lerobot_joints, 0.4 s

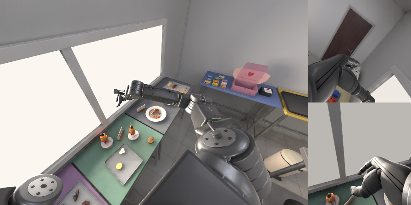R joints 47 53 -47 109 40 -62 85, 592 -201 420, 24 51 -82, 91 -43 0, 21, tips 13 16 104, 13 63 105, 5 37 63, -9 34 55, -18 32 50. L joints 56 -13 33 137 109 71 -110, 359 507 690, 68 70 -22, 72 -69 5, 81, tips 13 10 103, 18 -89 104, 3 -90 105, -11 -90 102, -24 -88 86. Torso joints 918. Base. Head -42 43. Camera 114 -55 844, 54 -49 -68, -68 -74 0
{"right_j1.pos": 46.6, "right_j2.pos": 52.6, "right_j3.pos": -47.1, "right_j4.pos": 109.3, "right_j5.pos": 40.5, "right_j6.pos": -61.9, "right_j7.pos": 85.4, "right_grip.pos": 26, "right_thumb_x.pos": 13.0, "right_thumb_y.pos": 16.2, "right_thumb_z.pos": 104.0, "right_index_x.pos": 12.6, "right_index_y.pos": 62.8, "right_index_z.pos": 105.0, "right_middle_x.pos": 5.5, "right_middle_y.pos": 36.6, "right_middle_z.pos": 62.5, "right_ring_x.pos": -8.7, "right_ring_y.pos": 34.1, "right_ring_z.pos": 55.3, "right_little_x.pos": -18.3, "right_little_y.pos": 32.5, "right_little_z.pos": 50.4, "left_j1.pos": 55.8, "left_j2.pos": -13.4, "left_j3.pos": 32.6, "left_j4.pos": 137.0, "left_j5.pos": 108.9, "left_j6.pos": 71.2, "left_j7.pos": -110.4, "left_grip.pos": 100, "left_thumb_x.pos": 12.6, "left_thumb_y.pos": 10.4, "left_thumb_z.pos": 103.3, "left_index_x.pos": 17.7, "left_index_y.pos": -89.1, "left_index_z.pos": 104.2, "left_middle_x.pos": 3.3, "left_middle_y.pos": -89.6, "left_middle_z.pos": 105.2, "left_ring_x.pos": -10.5, "left_ring_y.pos": -90.1, "left_ring_z.pos": 102.1, "left_little_x.pos": -23.6, "left_little_y.pos": -87.9, "left_little_z.pos": 85.7, "t1.pos": 918.4, "forward.pos": 0.0, "left.pos": 0.0, "turn_left.pos": 0.0, "pan.pos": -42.5, "tilt.pos": 43.0}

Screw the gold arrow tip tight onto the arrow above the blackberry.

{"right_j1.pos": 46.6, "right_j2.pos": 52.7, "right_j3.pos": -47.0, "right_j4.pos": 109.4, "right_j5.pos": 40.6, "right_j6.pos": -61.8, "right_j7.pos": 85.4, "right_grip.pos": 26, "right_thumb_x.pos": 12.8, "right_thumb_y.pos": 16.1, "right_thumb_z.pos": 104.0, "right_index_x.pos": 12.5, "right_index_y.pos": 62.8, "right_index_z.pos": 105.0, "right_middle_x.pos": 5.5, "right_middle_y.pos": 36.7, "right_middle_z.pos": 62.6, "right_ring_x.pos": -8.8, "right_ring_y.pos": 34.2, "right_ring_z.pos": 55.0, "right_little_x.pos": -18.0, "right_little_y.pos": 32.4, "right_little_z.pos": 50.5, "left_j1.pos": 55.9, "left_j2.pos": -13.4, "left_j3.pos": 32.5, "left_j4.pos": 137.0, "left_j5.pos": 108.9, "left_j6.pos": 71.3, "left_j7.pos": -110.5, "left_grip.pos": 100, "left_thumb_x.pos": 12.6, "left_thumb_y.pos": 10.4, "left_thumb_z.pos": 103.3, "left_index_x.pos": 17.7, "left_index_y.pos": -89.1, "left_index_z.pos": 104.2, "left_middle_x.pos": 3.3, "left_middle_y.pos": -89.6, "left_middle_z.pos": 105.2, "left_ring_x.pos": -10.5, "left_ring_y.pos": -90.1, "left_ring_z.pos": 102.1, "left_little_x.pos": -23.6, "left_little_y.pos": -87.9, "left_little_z.pos": 85.7, "t1.pos": 918.4, "forward.pos": 30.6, "left.pos": -109.8, "turn_left.pos": 0.0, "pan.pos": -42.4, "tilt.pos": 43.0}
